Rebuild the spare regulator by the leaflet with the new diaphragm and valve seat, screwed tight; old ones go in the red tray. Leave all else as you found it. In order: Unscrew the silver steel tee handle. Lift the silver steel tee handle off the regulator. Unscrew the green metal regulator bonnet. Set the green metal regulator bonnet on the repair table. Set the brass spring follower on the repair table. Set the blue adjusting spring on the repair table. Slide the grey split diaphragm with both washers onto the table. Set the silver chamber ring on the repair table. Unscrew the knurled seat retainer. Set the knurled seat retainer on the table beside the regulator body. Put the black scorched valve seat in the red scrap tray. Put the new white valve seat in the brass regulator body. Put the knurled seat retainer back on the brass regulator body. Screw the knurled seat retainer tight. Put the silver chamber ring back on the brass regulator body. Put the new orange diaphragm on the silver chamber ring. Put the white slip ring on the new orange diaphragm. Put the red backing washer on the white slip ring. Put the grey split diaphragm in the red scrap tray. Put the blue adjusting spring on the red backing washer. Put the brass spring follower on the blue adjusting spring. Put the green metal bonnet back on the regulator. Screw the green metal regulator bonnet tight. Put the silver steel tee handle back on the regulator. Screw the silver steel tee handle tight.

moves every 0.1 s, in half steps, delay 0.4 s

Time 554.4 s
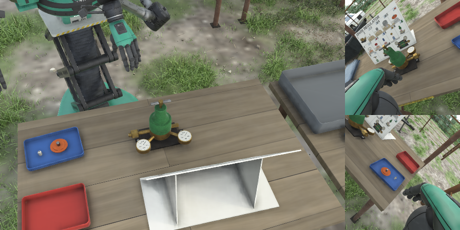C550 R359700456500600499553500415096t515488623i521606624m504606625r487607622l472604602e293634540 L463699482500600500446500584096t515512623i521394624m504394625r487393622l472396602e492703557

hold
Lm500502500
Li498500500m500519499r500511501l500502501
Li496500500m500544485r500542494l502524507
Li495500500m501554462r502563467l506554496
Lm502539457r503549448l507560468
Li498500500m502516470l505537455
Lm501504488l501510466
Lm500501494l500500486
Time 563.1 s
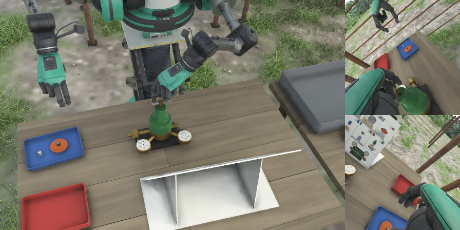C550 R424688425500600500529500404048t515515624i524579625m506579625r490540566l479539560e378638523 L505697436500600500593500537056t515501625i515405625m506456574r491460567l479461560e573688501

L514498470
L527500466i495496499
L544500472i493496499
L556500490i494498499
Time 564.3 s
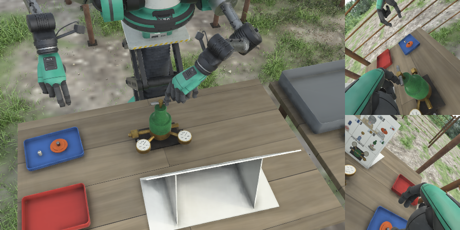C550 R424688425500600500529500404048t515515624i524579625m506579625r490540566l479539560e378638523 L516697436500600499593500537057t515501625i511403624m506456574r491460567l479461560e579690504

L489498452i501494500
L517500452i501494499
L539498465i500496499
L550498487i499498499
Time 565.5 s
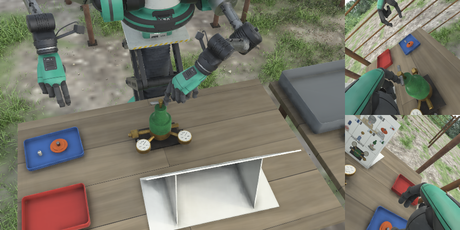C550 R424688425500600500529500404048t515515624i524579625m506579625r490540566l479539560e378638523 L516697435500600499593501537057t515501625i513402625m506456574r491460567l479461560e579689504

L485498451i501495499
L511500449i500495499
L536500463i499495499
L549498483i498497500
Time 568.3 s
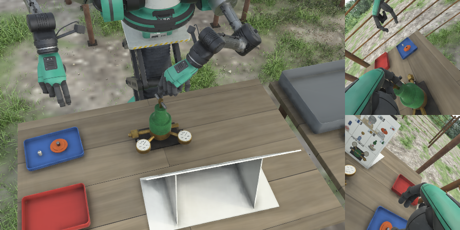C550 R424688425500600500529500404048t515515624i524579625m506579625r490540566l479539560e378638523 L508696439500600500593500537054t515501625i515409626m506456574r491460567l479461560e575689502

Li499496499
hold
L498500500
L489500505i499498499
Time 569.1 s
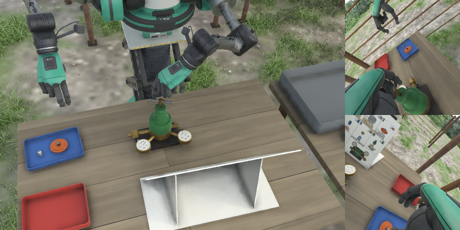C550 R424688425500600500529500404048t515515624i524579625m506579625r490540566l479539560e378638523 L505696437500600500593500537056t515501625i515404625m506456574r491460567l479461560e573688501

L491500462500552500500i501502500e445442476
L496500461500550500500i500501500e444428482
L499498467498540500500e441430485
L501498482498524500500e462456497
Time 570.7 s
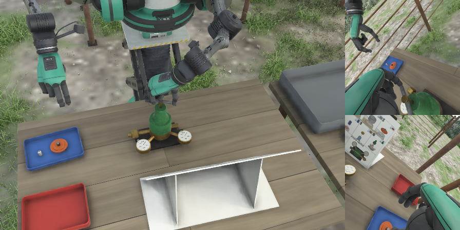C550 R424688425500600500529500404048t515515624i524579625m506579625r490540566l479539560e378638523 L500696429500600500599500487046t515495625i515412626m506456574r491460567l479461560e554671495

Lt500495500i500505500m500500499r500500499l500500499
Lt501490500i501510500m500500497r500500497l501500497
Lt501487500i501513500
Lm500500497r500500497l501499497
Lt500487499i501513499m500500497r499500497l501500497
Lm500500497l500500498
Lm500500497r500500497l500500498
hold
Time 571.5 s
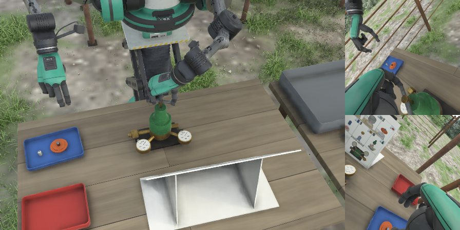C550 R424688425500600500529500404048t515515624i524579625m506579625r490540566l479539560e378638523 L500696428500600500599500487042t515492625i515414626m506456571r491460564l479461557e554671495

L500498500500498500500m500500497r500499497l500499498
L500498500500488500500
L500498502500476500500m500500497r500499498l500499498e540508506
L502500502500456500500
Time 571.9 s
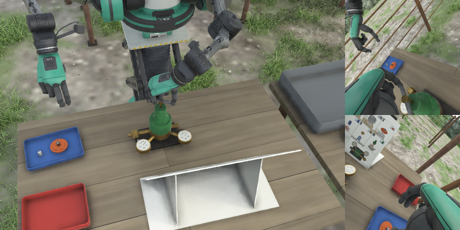C550 R424688425500600500529500404048t515515624i524579625m506579625r490540566l479539560e378638523 L500696428500600500599500487042t515492624i515414625m506456567r490460560l479460554e554671495

L502500502500438500500t501486500m500499498r500499498l500499499
L500500502500426502500
L500500500500420502500e562504519
L500500502500424500500t502486500r499498499
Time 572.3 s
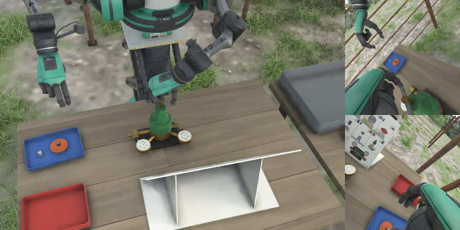C550 R424688425500600500529500404048t515515624i524579625m506579625r490540566l479539560e378638523 L500696428501600500600499506042t515493624i516415625m506456564r490459557l478459552e562673496

L500498502500432500500
L498498500500448502500
L500498500500464500500
L500498500500482500500
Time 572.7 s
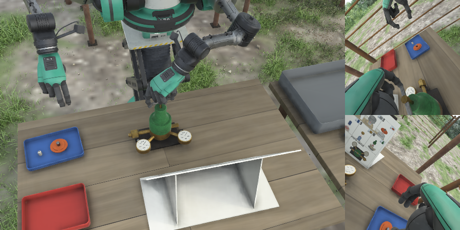C550 R424688425500600500529500404048t515515624i524579625m506579625r490540566l479539560e378638523 L500695429501600500581500558043t514492625i515415625m506455563r490458556l478458551e574674499

hold
hold
Lt502486499i500512500
L498494502
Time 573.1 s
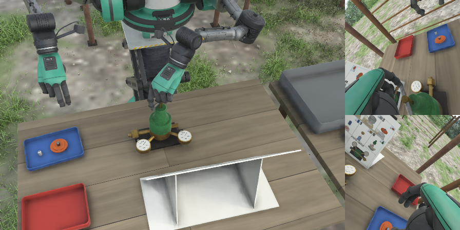C550 R424688425500600500529500404048t515515624i524579625m506579625r490540566l479539560e378638523 L500695428500600499562500579043t515493625i515415625m506455563r490457556l478458551e576673500

L498490502
L498488500
L500488500
hold
hold
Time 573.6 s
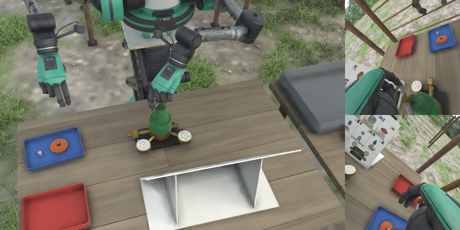C550 R424688425500600500529500404048t515515624i524579625m506579625r490540566l479539560e378638523 L500695429500600500562500579043t516492625i514414625m506455563r490457556l478458551e576672500

hold
L504482501
L512466504
L542462514500512500500
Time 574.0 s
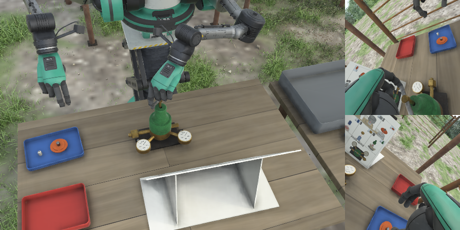C550 R424688425500600500529500404048t515515624i524579625m506579625r490540566l479539560e378638523 L500693429500600499562500579043t516492625i514414625m506455563r490457556l478458551e576672500

L577468523502524500500
L605478529502532500500t499487499e568508536
L611488532500532500500e569512540
Re489528494 L572494523500520500500e542510528
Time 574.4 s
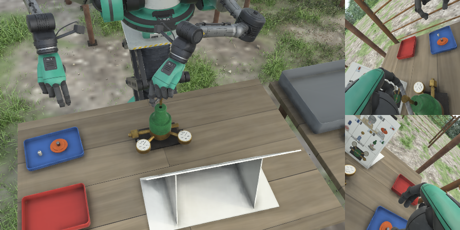C550 R424688425500600500529500404048t515515624i524579625m506579625r490540566l479539560e378638523 L501689429500600499563500578042t516492625i514414625m506455563r490457556l478458551e578670501

Re478558487 L525498510502508500500e513504510
Re476570482
Re483566481
Re488560482
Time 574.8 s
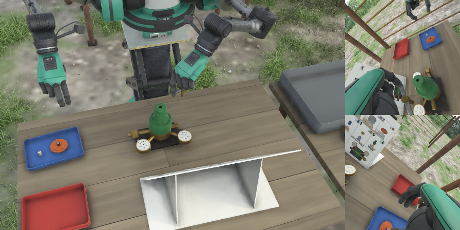C550 R424688425499600500529500404048t515515624i524579625m506579625r490540566l479539560e377641523 L523685435500600499577501563043t515492624i514414625m506455563r490457556l478458551e591672508

Re492552483
Re496544483
Re498536486
R500500500
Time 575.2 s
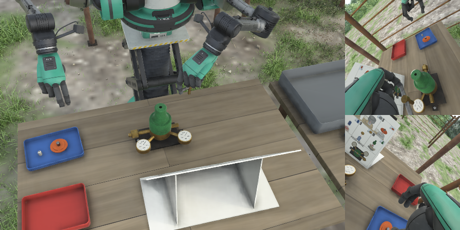C550 R424688425500600500528500404048t515515624i524579625m506579625r490540566l479539560e373655519 L523685436500600500579500562043t515492624i514414625m506455563r490457556l478458551e591672508

Re499522490
hold
Re499516494
hold
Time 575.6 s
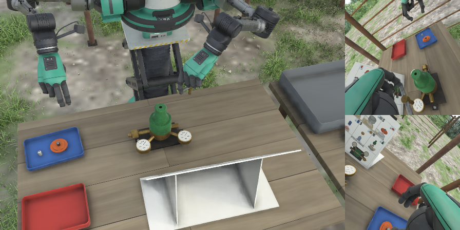C550 R424688425500600500529500404048t515515624i524579625m506579625r490540566l479539560e372662516 L523685436500600500578500562043t515492624i514414625m506455563r490457556l478458551e591672508

Re499514494
hold
Re499510494
hold
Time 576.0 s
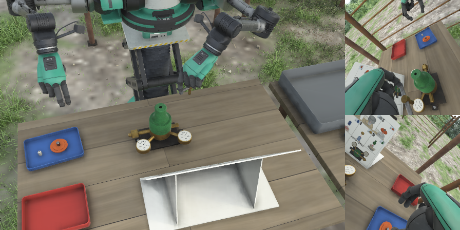C550 R424688425500600500528500404048t515515624i524579625m506579625r490540566l479539560e372665515 L523685436500600500578500562043t515492624i514414625m506455563r490457556l478458551e591673508

Re501510496 Le500500502
hold
hold
Re500504498
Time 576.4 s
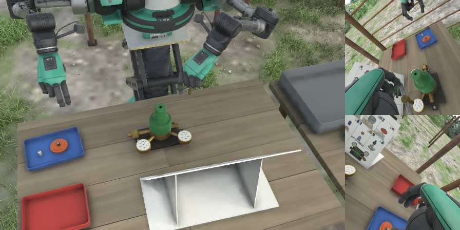C550 R424688425500600500528500404048t515515624i524579625m506579625r490540566l479539560e372668514 L523685436500600500578500562043t515492624i514414625m506455563r490457556l478458551e591673508

Re501512496 Le500502500
hold
R500494500
Re500500500
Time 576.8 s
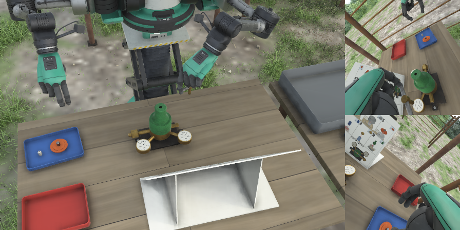C550 R424688425500600500528500404048t515515624i524579625m506579625r490540566l479539560e372669514 L523685436500600500578500562043t515492624i514414625m506455563r490457556l478458551e591673508

Re500500500
Re500500500 L502498500
R514498502500510502500e501498494 L535504511
R534498503500524502500e505492482 L583512528
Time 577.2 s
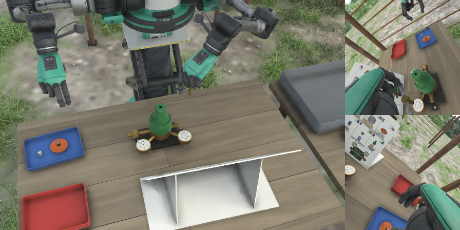C550 R424688425500600500528500404048t515515624i524579625m506579625r490540566l479539560e373670513 L523685436500600500578500562043t515492624i514414625m506455563r490457556l478458551e591673508

R566498504500542500500e517480456 L613524541500490500500
R594498506500562500500 L617532545500478500500
R612500506500576502500e555416411 L613540545500472500500e543514549
R618502505500582502500e585382401 L609544542502470500500e561518592
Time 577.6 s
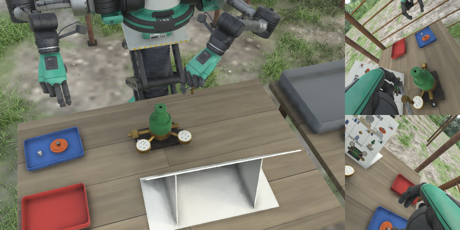C550 R427688425500600500520500402048t515515624i524579625m506579625r490540566l479539560e373669511 L531686438500600500578500562043t515492624i514414625m506455563r490457556l478458551e596675512

R629496503498598502500e627356389 L607544542500470502500
R631492505495606505500e661368392 L613542545500470500500
R628498507497592504500e674410414 L613542545502470500500
R626502506502584500500e682426444 L609542544502470500500
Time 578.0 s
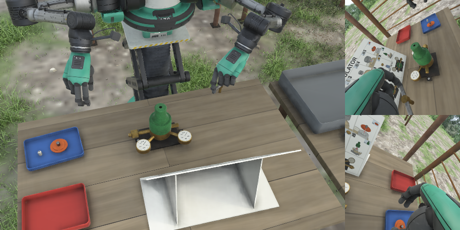C550 R448689426502600502477503403048t515515624i524579625m506579625r490540566l479539560e383658495 L556694448500600500565500576043t515492624i514414625m506455563r490457556l478458551e611679531

R620502505500586500500e692434471 L599540541502472500500
R620498505498586500500e688466487 L592534538500476498500
R604514507498572500500e658498495 L574528531500480498500
R580534506500552500500e616524495 L551522522500486500500
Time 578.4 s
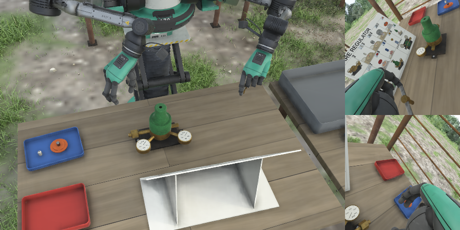C550 R476689427500600501418500442048t515515624i524579625m506579625r490540566l479539560e420635476 L580704457500600500546500589043t515492624i514414625m506455563r490457556l478458551e620680553

R546542503500530498500 L527508510500492500500
R516546500 L508502503
R500532500
hold
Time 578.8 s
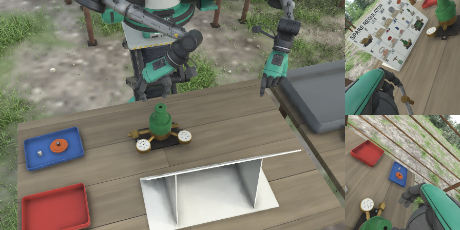C550 R498691428499600500400499493048t515515624i524579625m506579625r490540566l479539560e454633474 L596710464500600500533500595043t515492624i514414625m506455563r490457556l478458551e621677567

hold
R500500500
R500500500
hold
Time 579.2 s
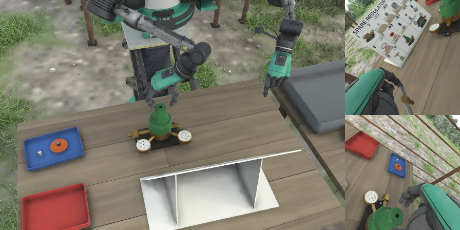C550 R500698428500600501400500497048t515515624i524579625m506579625r490540566l479539560e456637473 L597711464500600500531500595043t515492624i514414625m506455563r490457556l478458551e621677568

hold
L498498500
hold
R498498500
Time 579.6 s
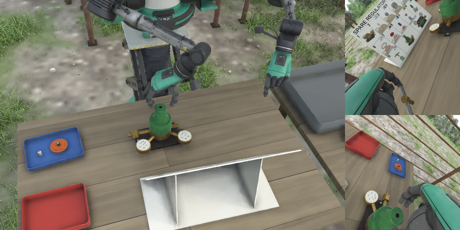C550 R500698428500600500400500497048t515515624i524579625m506579625r490540566l479539560e456637473 L597711464500600500531500595043t515492624i514414625m506455563r490457556l478458551e621677568

L500498500
hold
R498504502
R493518505
R491532507
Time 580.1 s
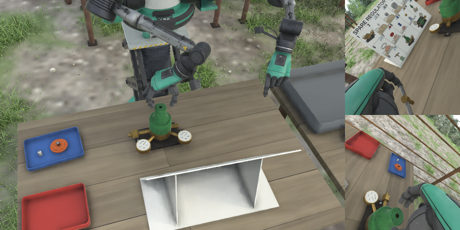C550 R500698428500600500400500497048t515515624i524579625m506579625r490540566l479539560e456637473 L597711464500600500531500595043t515492624i514414625m506455563r490457556l478458551e621677568

R493538505
R498534502
R500520500
hold
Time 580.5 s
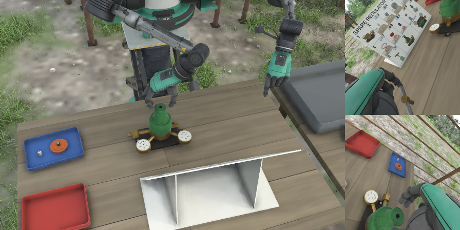C550 R499702429500600500400500497048t515515624i524579625m506579625r490540566l479539560e454637472 L597710464500600500531500595043t515492624i514414625m506455563r490457556l478458551e621677568

hold
Rt500501500i500499500m500499500
Rt500505500i500495500m500495500
hold
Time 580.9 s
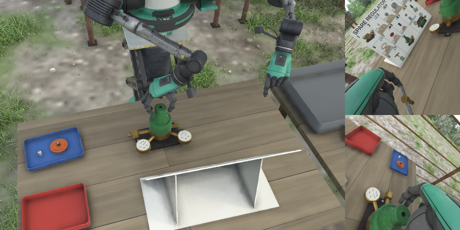C550 R499707429500600500400500497048t515515624i524579625m506579625r490540566l479539560e454639471 L597711464500600500531500595043t515492624i514414625m506455563r490457556l478458551e621677568

Rt500505500i500495500m500495500 Lt499488499i502514499
Rt500504500i500495500m500495500
Rt500499500i500495500m500495500
Ri500495500m500495500 Lt501486500i501512500
Rt500502500i500499500m500499500
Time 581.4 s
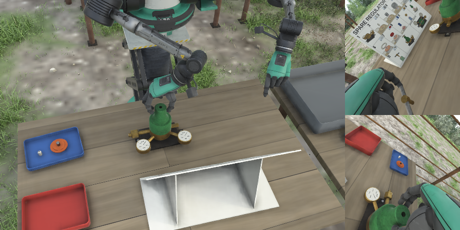C550 R499707429500600500400500497039t515519624i524574625m506574625r490540566l479539560e454639471 L597711464500600500531500595043t515492624i515414625m506455563r490457556l478458551e621677568

Rt501517497i499493498m500494498r500500498l500500498
Rt502530492i498487496m500488495r500500497l501500497
Rt503535488i498483495m500484493r500500497
Rr500500497l501501497 Lt502488499
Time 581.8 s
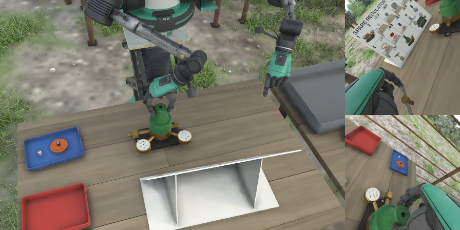C550 R499707429500600500400500497036t515519624i524569626m506569626r490540566l479539560e454639471 L597710464500600500531500595043t514492624i516414626m506455563r490457556l478458551e621677568

Rt503534488i498482494m499483493r500500497
Rr500500497l501500498
Rr500500497l500500498
hold
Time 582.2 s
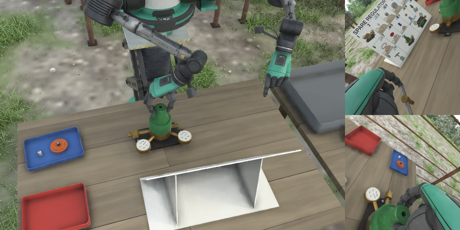C550 R499707429500600500400500497031t515523624i524569625m506569625r490540563l479539557e454639471 L597711464500600500531500595043t514492625i516414626m506455563r490457556l478458551e621677568

R498500502500496500500r500501497l500500498
R497500504498492502500
R499498504498486502500l500501498e495486507
R499500504500480500500
R497500504502474500500m501484494r499501499 Lt502487500i500513499
